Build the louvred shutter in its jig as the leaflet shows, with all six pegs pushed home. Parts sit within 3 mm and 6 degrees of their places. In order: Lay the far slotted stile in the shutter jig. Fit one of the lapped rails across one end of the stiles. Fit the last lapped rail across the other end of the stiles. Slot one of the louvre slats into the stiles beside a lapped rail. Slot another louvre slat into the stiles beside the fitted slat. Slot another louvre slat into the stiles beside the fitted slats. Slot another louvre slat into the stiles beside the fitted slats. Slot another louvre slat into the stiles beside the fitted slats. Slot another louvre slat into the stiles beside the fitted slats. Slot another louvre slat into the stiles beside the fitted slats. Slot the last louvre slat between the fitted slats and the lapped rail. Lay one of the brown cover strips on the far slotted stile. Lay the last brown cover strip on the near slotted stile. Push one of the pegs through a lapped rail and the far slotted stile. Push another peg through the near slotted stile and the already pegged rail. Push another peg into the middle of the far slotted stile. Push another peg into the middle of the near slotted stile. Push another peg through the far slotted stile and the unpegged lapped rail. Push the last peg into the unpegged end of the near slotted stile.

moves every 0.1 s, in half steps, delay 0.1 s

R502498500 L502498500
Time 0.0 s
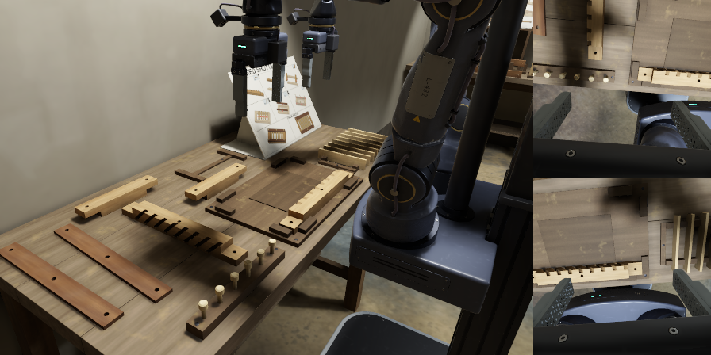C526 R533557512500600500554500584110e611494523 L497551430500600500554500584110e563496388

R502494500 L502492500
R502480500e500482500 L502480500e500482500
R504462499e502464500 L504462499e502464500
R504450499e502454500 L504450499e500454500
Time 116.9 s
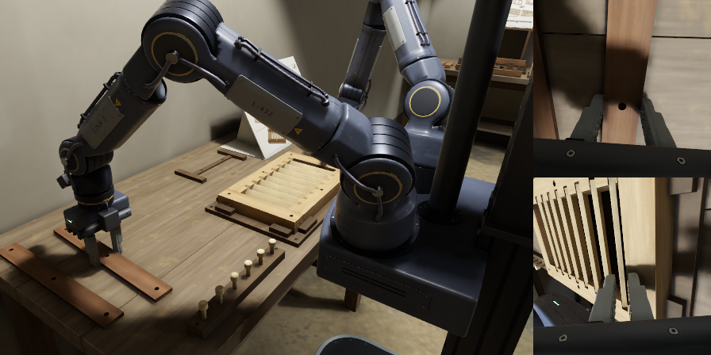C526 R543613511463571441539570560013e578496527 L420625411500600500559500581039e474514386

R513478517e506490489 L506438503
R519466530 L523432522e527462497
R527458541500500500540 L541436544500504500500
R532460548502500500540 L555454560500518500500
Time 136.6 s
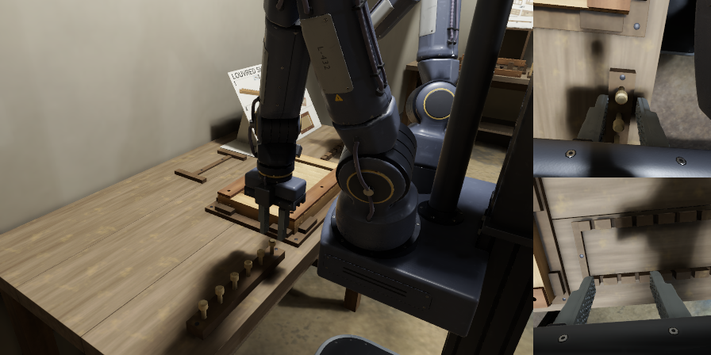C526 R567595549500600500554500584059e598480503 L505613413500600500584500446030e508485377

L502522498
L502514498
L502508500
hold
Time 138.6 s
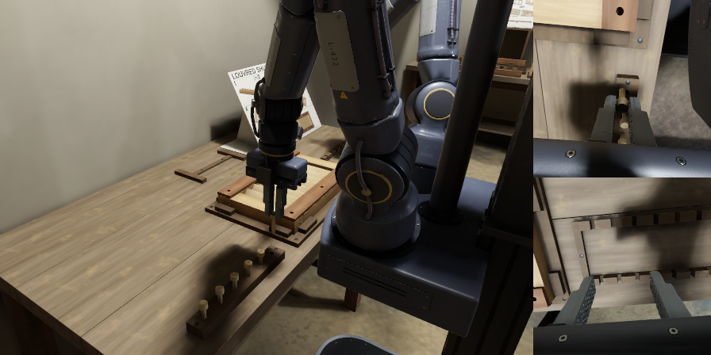C526 R567595548500600500554500584059e598480503 L506601423500600500584500446013e515483374

L515490612
L513496614
L514498618
L515500616
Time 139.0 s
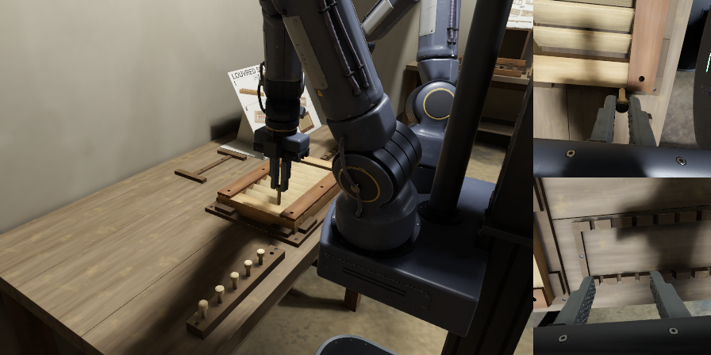C526 R567595549500600500554500584059e598480503 L509600447500600499584499446013e503487392

L515500614
L515500614e474532591
L515498616e480536592
L515498614
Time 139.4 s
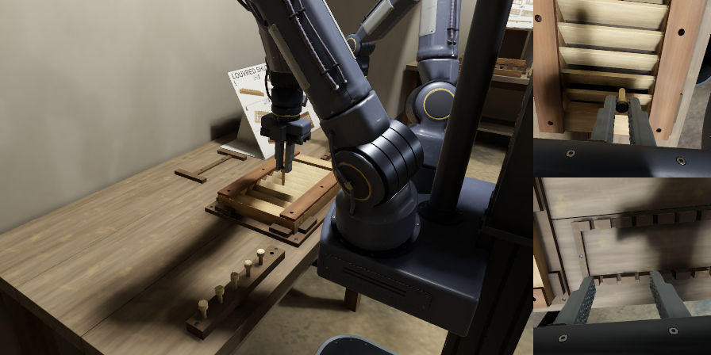C526 R567595549500600500554500584059e598481503 L512600471500600499584499446013e498493412

L513500614
L513500614
L513500614
L515500614
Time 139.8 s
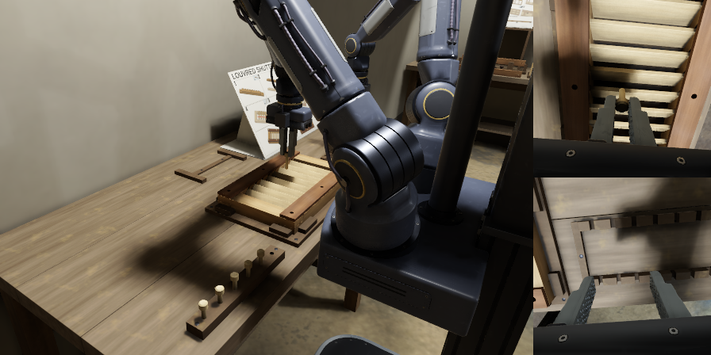C526 R567595549500600500554500584059e598480503 L515600495500600499584499446013e499501431

L515500616
L515500612
L512504606
L511508599
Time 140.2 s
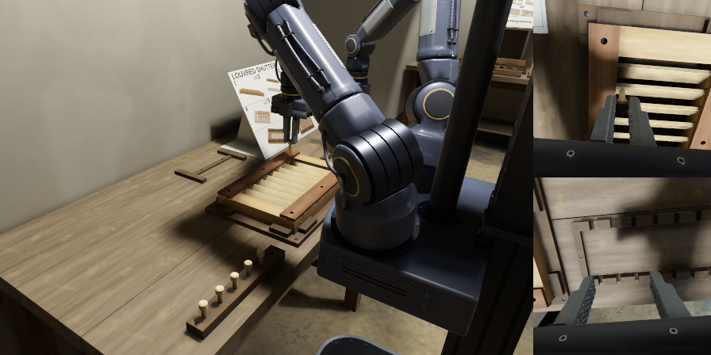C526 R567595549500600500554500584059e598480503 L519601519500600499584499446013e505512448

L508512572
L505512541
L502506514
L502502502
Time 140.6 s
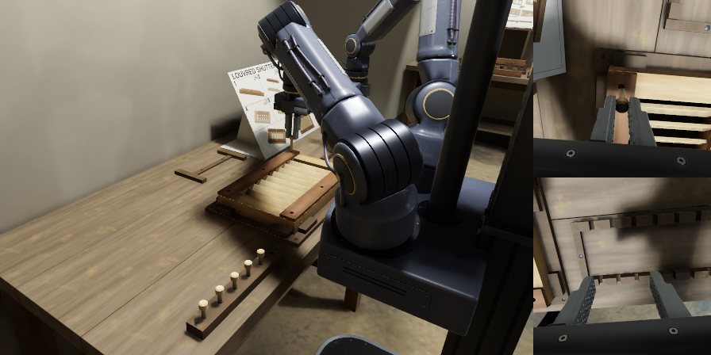C526 R567595549500600500554500584059e598480503 L520603530500600499584499446013e509520456

hold
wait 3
L499498496
L499496496
hold
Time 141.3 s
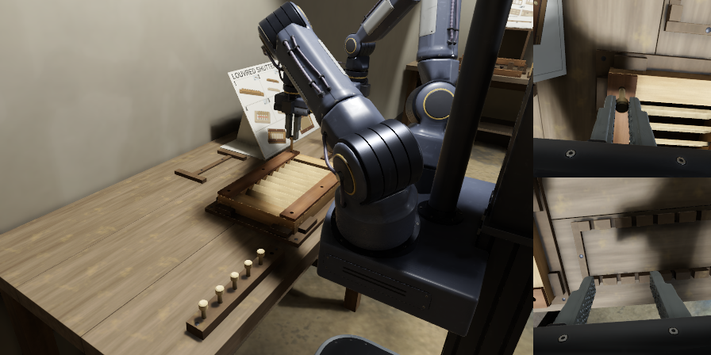C526 R567595549500600500554500584059e598480503 L520603530500600500584500446013e509520456

hold
hold
L500500498
L500504498
L502506498
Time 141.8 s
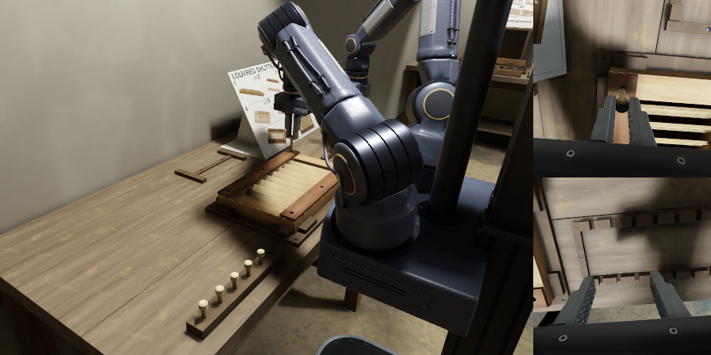C526 R567595549500600500554500584059e598480503 L520604530500600500584500446013e509520456

L502506498
L501508496
L501510496
L501510496
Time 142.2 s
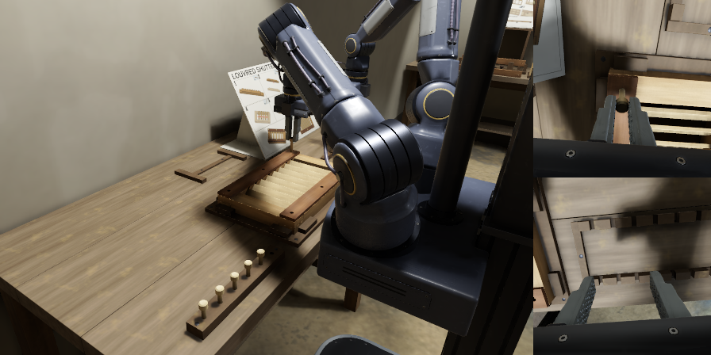C526 R567595549500600500554500584059e598480503 L520605530500600500584500446013e509521457

L500510498
L500510498
L500510498
L501510496
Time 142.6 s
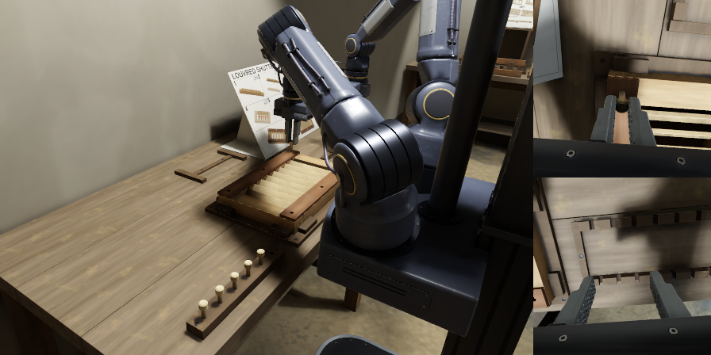C526 R567595549500600500554500584059e598480503 L520608530500600500584500446013e509522457

L501510496
L500510498
L500510498
L500510498
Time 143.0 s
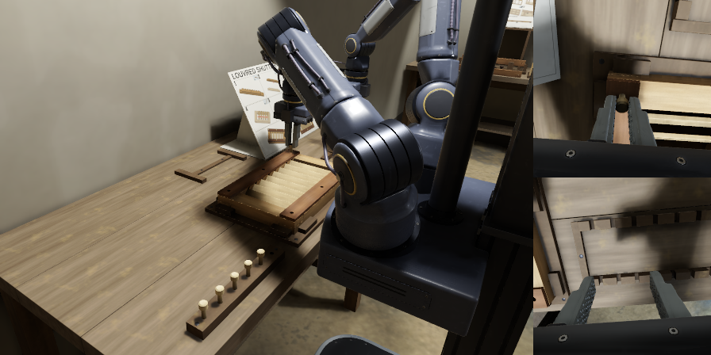C526 R567595549500600500554500584059e598480503 L520610530500600500584500446013e509523458

L503510496
L503510496
L500512498
L500512498
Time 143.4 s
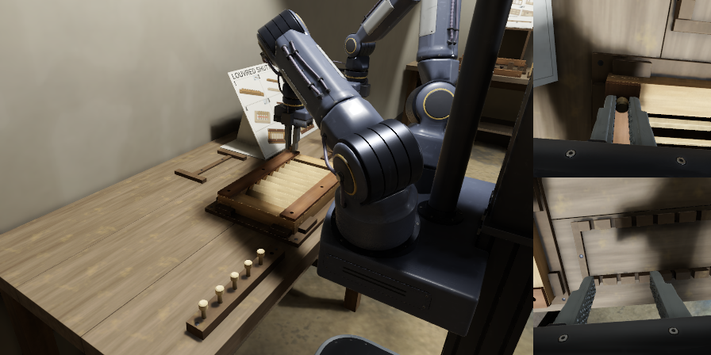C526 R567595549500600500554500584059e598480503 L520613530500600500584500446013e509524458

L500510498
L500508498
hold
L500498498
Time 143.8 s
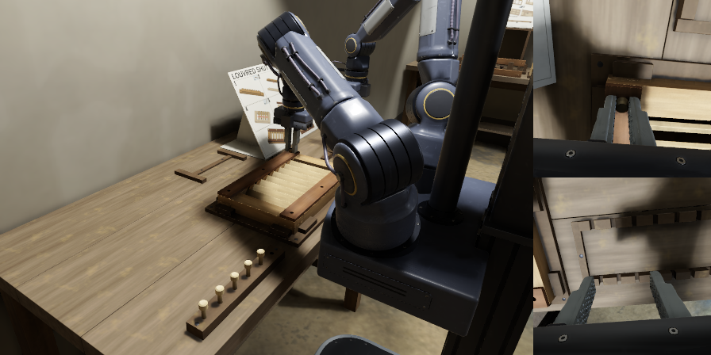C526 R567595549500600500554500584059e598480503 L520614530500600500584500446013e509525459

hold
hold
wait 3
L501498496500500500510
hold
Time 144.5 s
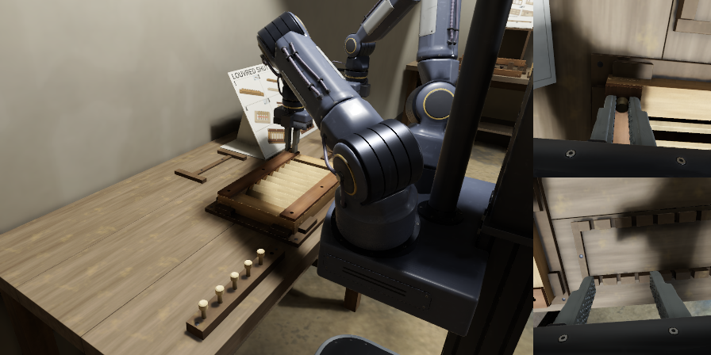C526 R567595549500600500554500584059e598480503 L520614530500600499584500446013e509525459

hold
hold
hold
L500494498
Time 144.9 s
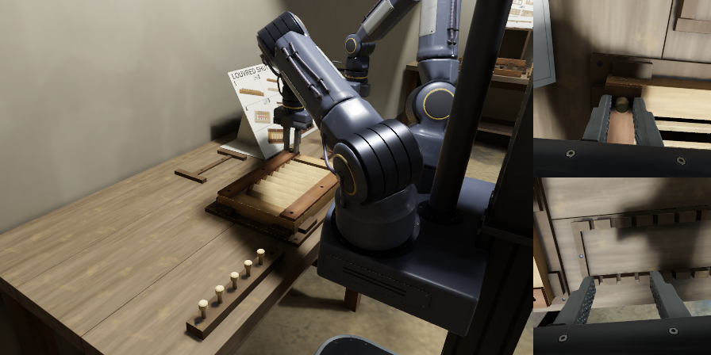C526 R567595549500600500554500584059e598480503 L520614530500600499584499446023e509525459

L502490498
L502482498
L501476496500500500507
L497480473
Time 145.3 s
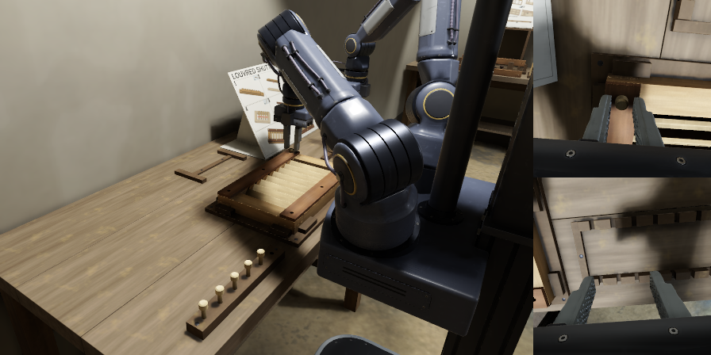C526 R567595549500600500554500584059e598480503 L520611530500600499584500446023e509523458

L492488442
L487492412
L483494396
L483496385
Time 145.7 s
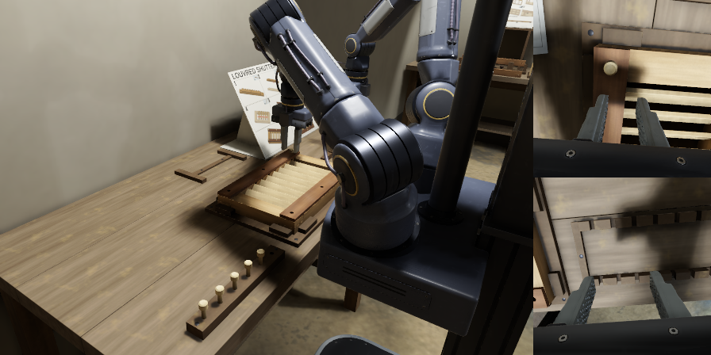C526 R567595549500600500554500584059e598480503 L517609515500600500584500446030e503513447

L483498384500500500500
L485498386
L483498384
L483498384
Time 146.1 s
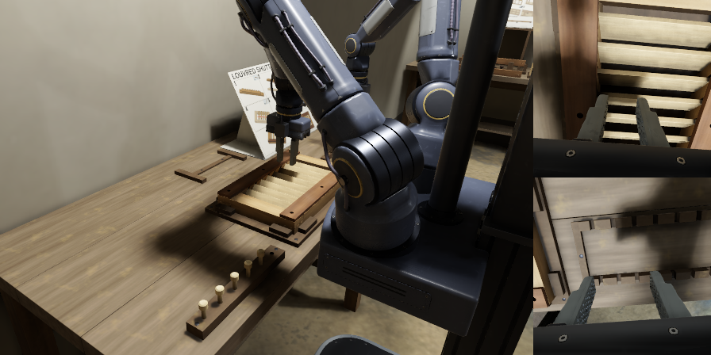C526 R567595549500600500554500584059e598480503 L514609491500600500584500446030e499502431

L483498384
L483498385
L483500387e494472418
L483500384e496474414
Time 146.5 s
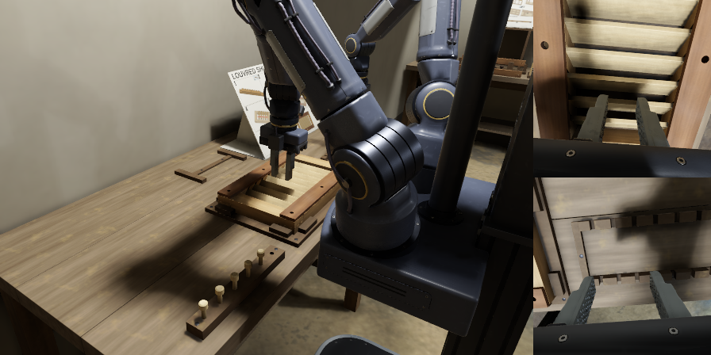C526 R567595549500600500554500584059e598481503 L510609468500600500584500446030e497494414

L483498384
L485498388
L485500386
L485500386
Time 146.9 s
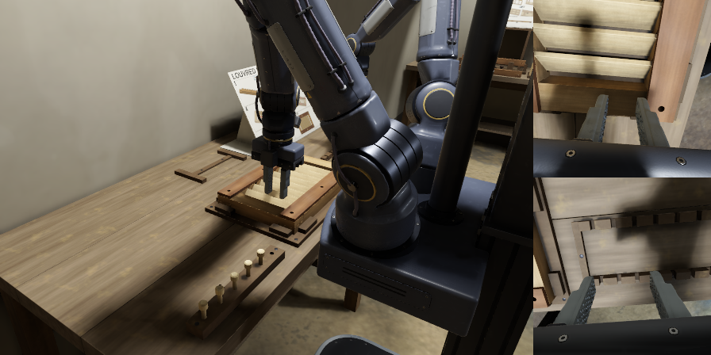C526 R567595549500600500554500584059e598480503 L506609444500600500584500446030e499489396

L483498385
L485498388
L485500388
L484504390
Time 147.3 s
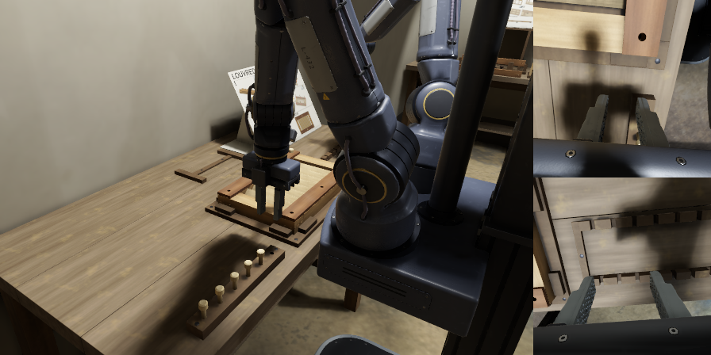C526 R567595549500600500554500584059e598480503 L502609421500600500584500446030e508485378

L487504400
L489506423
L494508452
L498506477
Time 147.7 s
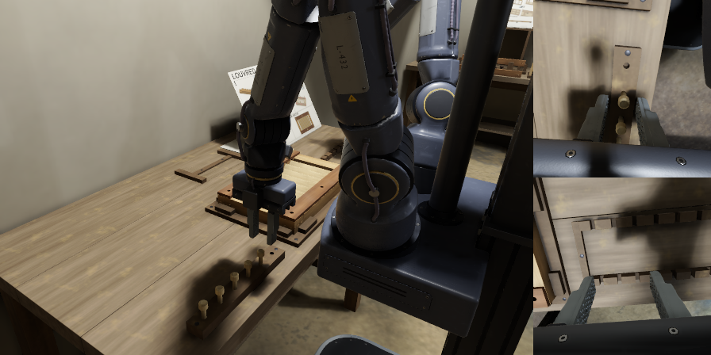C526 R567595548500600500554500584059e598480503 L499611405500600500584500446030e516484371

hold
hold
hold
L500500498
